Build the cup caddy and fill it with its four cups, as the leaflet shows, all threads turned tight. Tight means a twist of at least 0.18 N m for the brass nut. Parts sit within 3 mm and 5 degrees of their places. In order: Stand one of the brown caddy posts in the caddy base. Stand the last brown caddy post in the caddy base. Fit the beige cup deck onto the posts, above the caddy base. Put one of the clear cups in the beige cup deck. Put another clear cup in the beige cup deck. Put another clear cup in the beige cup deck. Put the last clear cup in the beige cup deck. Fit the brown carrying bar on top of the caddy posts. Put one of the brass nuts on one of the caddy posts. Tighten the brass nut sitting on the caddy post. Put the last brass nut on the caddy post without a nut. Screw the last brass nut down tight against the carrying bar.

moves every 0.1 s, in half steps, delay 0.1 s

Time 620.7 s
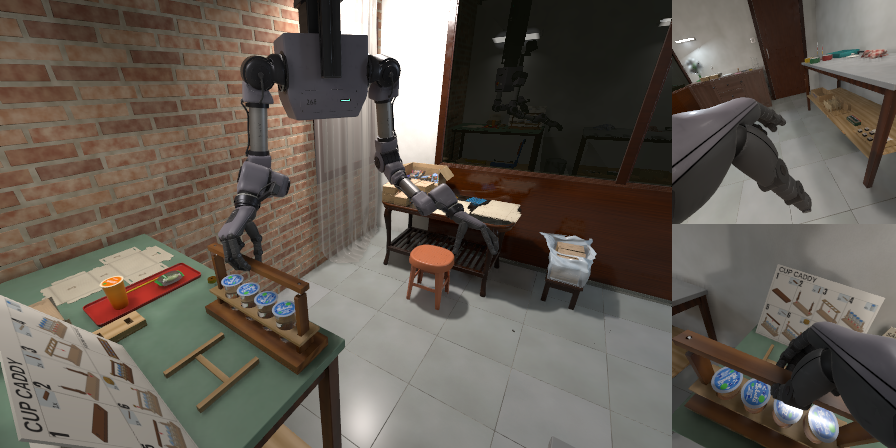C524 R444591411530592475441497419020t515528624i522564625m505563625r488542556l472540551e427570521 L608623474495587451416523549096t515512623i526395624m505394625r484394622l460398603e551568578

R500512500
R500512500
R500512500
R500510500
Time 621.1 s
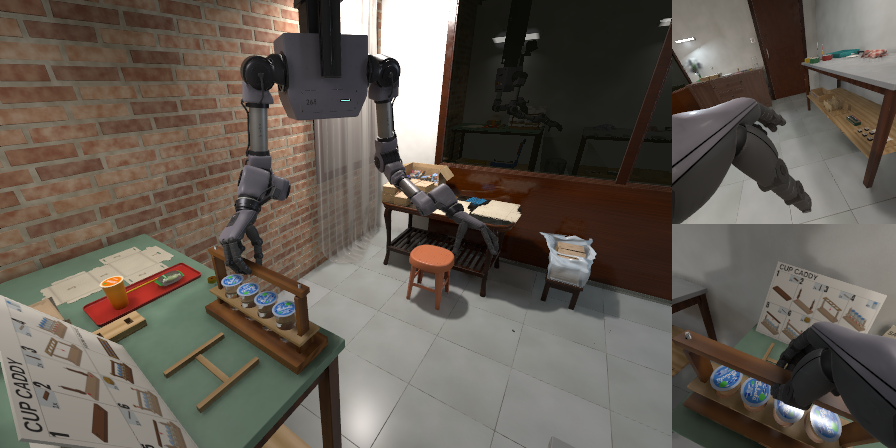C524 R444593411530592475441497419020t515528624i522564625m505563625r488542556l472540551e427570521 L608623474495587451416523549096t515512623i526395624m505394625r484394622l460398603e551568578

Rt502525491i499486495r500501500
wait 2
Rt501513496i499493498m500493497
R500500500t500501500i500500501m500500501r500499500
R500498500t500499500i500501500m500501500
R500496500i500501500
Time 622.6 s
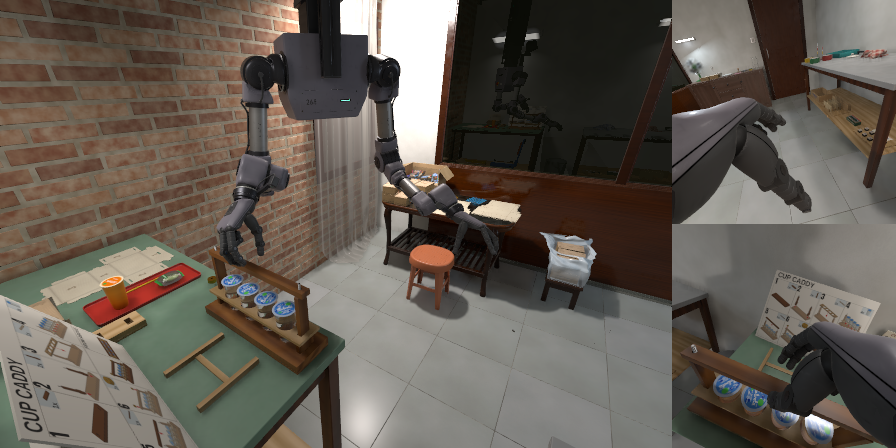C524 R444586411530592475441497419046t515516624i523577625m505577625r488541561l473538556e427570519 L608623474495587451416523549096t515512623i526395624m505394625r484394622l460398603e551568578

Rl500500502
hold
hold
R500494500e500494500 L500494500e500494500
R500482500e500482500 L500482500e500482500
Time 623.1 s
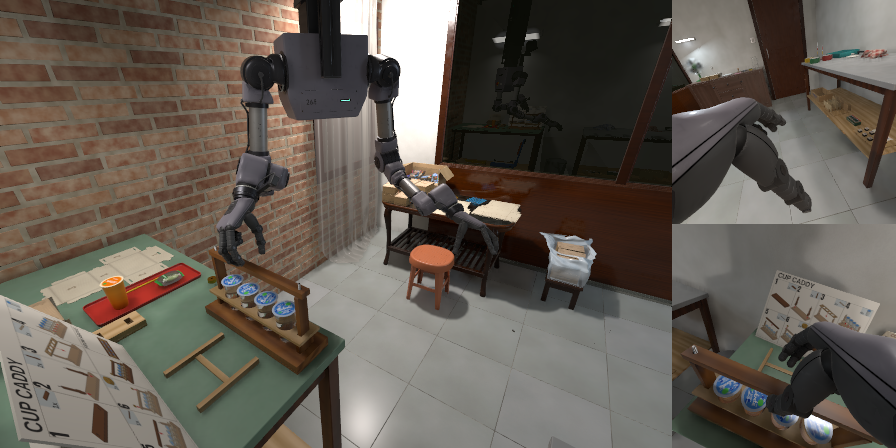C524 R444585411530592475441497419052t515513624i523580625m505580625r489540566l473538559e427570519 L608623474495587451416523549096t515512623i526395624m505394625r484394622l460398603e551568578

R501470498e500470500 L500470500e500470500
R501460498e501462498 L500460500e500462500
R500450500e501458498 L500450500e501458503
R500446500e499456497 L500446500e501456503
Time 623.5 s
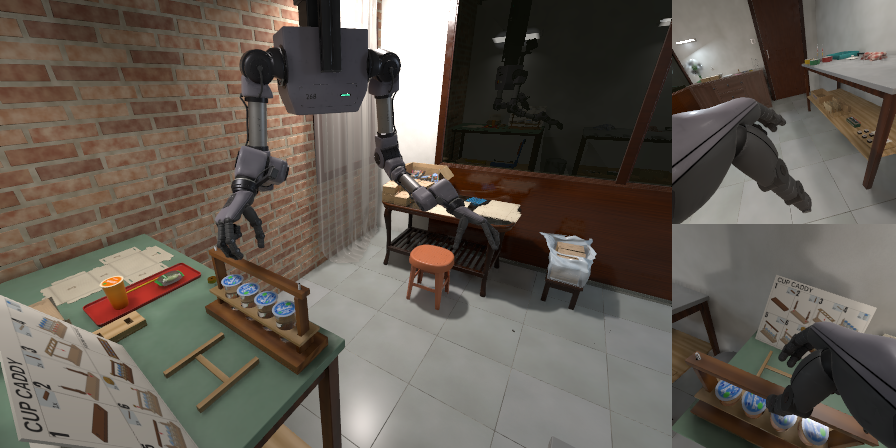C524 R444580411530592475441497419052t515513624i523580625m505580625r489540566l473538559e427564519 L608617474495587451416523549096t515512623i526395624m505394625r484394622l460398603e551563578

R500452500e501456498 L500452500e500456500
R500458500e500456500 L500458500e500456500
R500458500e500456500 L500458500e500456500
R500456500e500456500 L500456500e500456500
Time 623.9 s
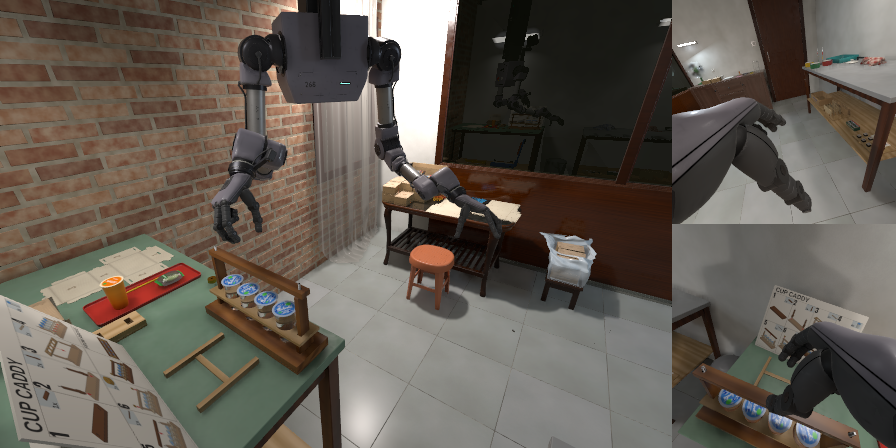C524 R444569411530592475441497419052t515513624i523580625m505580625r489540566l473538559e427555518 L608607474495587451416523549096t515512623i526395624m505394625r484394622l460398603e551553579

R500454500e500456500 L500454500e500456500
R500456500e500456500 L500456500e500456500
R500458500e500458500 L500458500e500458500
R500458500e500458500 L500458500e500458500
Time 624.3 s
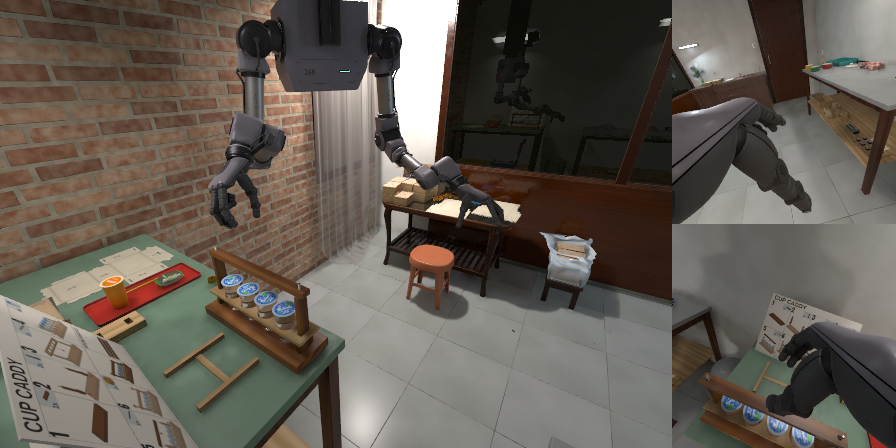C524 R444559411530592475441497419052t515513624i523580625m505580625r489540566l473538559e427544518 L608597474495587451416523549096t515512623i526395624m505394625r484394622l460398603e551542579

R500458500e500456500 L500458500e500456500
R500458500e499456502 L500458500e500456500
R500460500e499458502 L500460500e501458498
R500458500e500458500 L500458500e500458500
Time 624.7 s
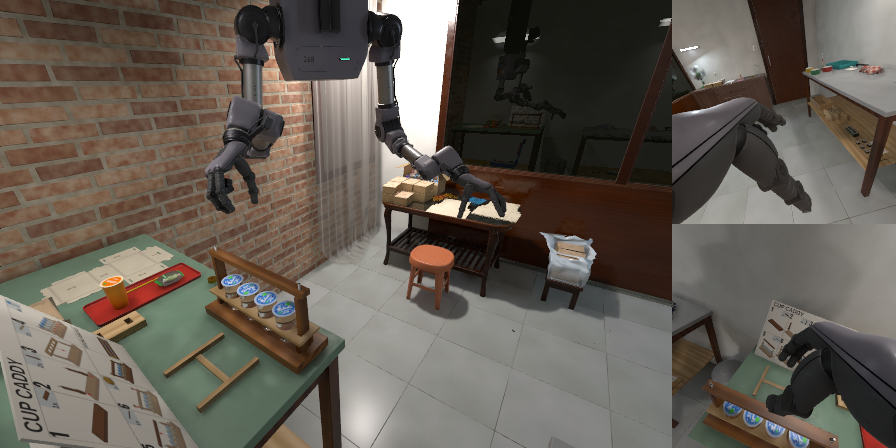C524 R444551411530592475441497419052t515513624i523580625m505580625r489540566l473538559e427537518 L608589474495587451416523549096t515512623i526395624m505394625r484394622l460398603e551535579

R500458500e500456500 L500456500e500456500
R500464500e499456504 L500464500e499458497
R500476500e499464504 L500478500e501464496
L500490500
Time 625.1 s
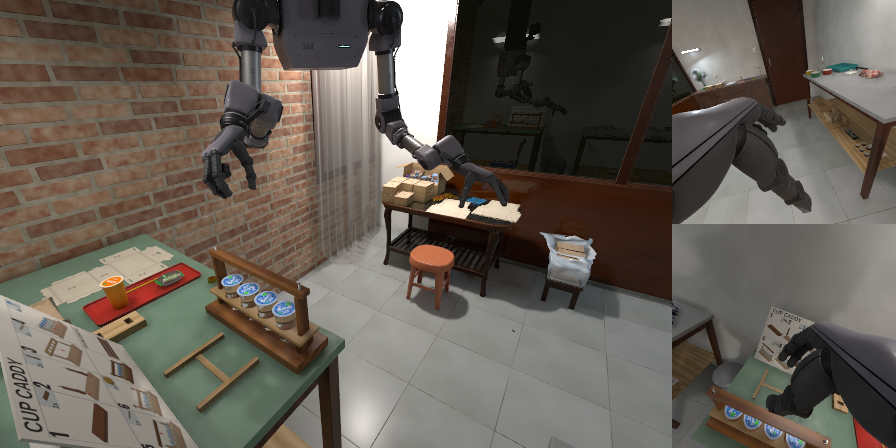C524 R444542411530592475441497419052t515513624i523580625m505580625r489540566l473538559e427526519 L608580474495587451416523549096t515512623i526395624m505394625r484394622l460398603e551525578

hold
hold
hold
hold
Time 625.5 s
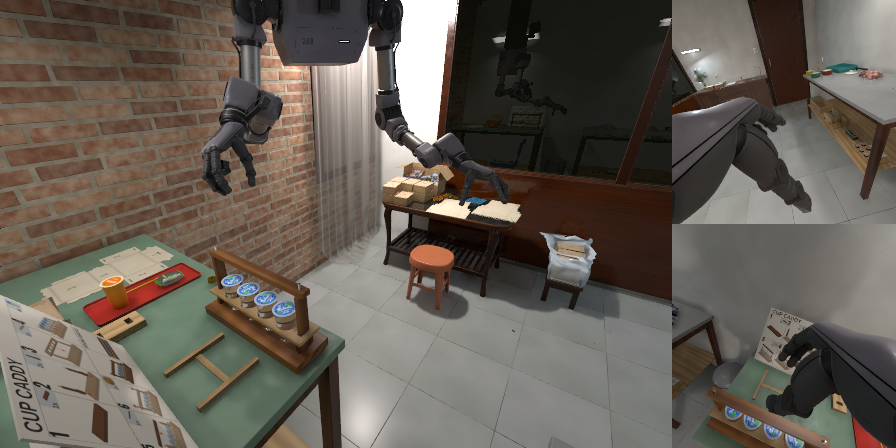C524 R444542411530592475441497419052t515513624i523580625m505580625r489540566l473538559e427526519 L608579474495587451416523549096t515512623i526395624m505394625r484394622l460398603e551524578

B499500500
B493496504
B481488512
R496500502 B467479521
B458473527
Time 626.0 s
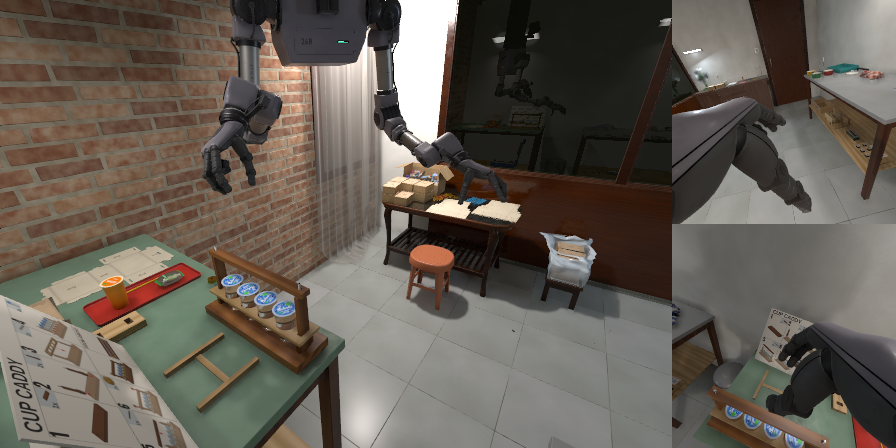C524 R444542412530592475442497418052t515513624i523580625m505580625r489540566l473538559e425526520 L607579478496587451415523548096t515512623i526395624m505394625r484394622l460398603e547524581

B455472528
B460475525
B471482519
B485491510
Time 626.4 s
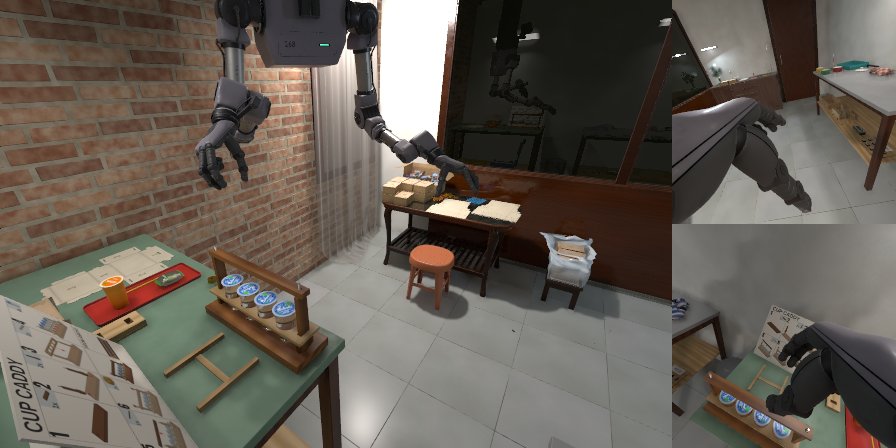C524 R437542422531592478448497414052t515513624i523580625m505580625r489540566l473538559e411526528 L595579500499587451412523541096t515512623i526395624m505394625r484394622l460398603e529524598

hold
hold
hold
hold
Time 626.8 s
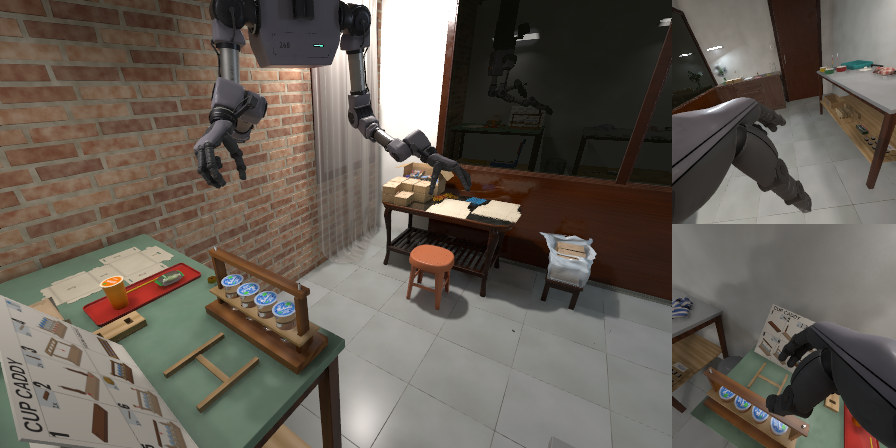C524 R436542424532592478450497413052t515513624i523580625m505580625r489540566l473538559e408526530 L593579504500587450411523540096t515512623i526395624m505394625r484394622l460398603e524524602

hold
R493512507502502501500
R486528517504504505500
R475552531506508509500
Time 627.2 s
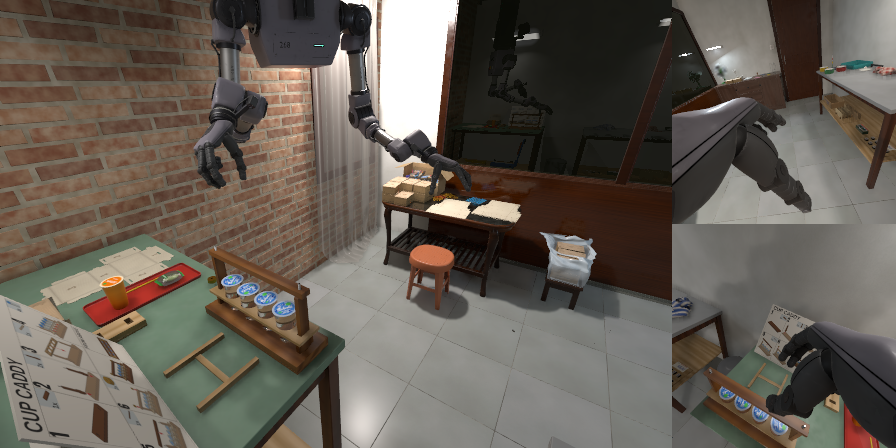C524 R436542425532592479450497414052t515513624i523580625m505580625r489540566l473538559e408526530 L593579504500587451411523540096t515512623i526395624m505394625r484394622l460398603e524524602

R465570542508512513500
R457584551510514514500
R453590553512516515500
R454588551512516515500
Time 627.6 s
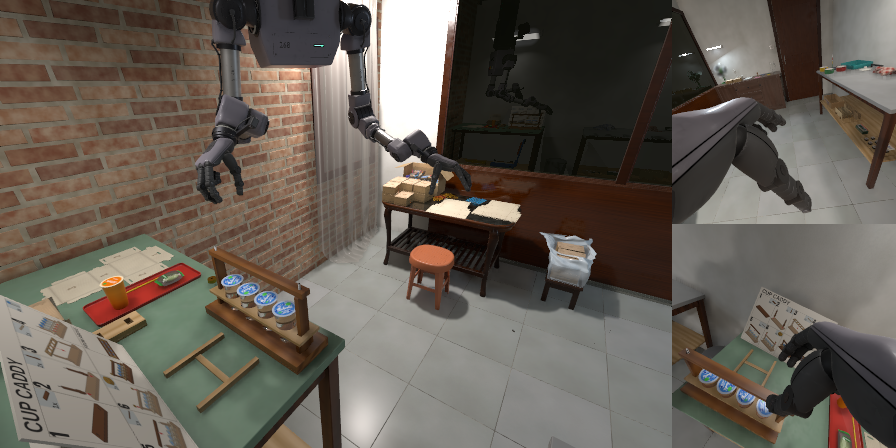C524 R429556433523596482443498418052t515513624i523580625m505580625r489540566l473538559e406526539 L593579504500587451411523540096t515512623i526395624m505394625r484394622l460398603e524524602

R456588553512516515500
R455590554513514513500
R453592553513514513500
R453592550513514513500
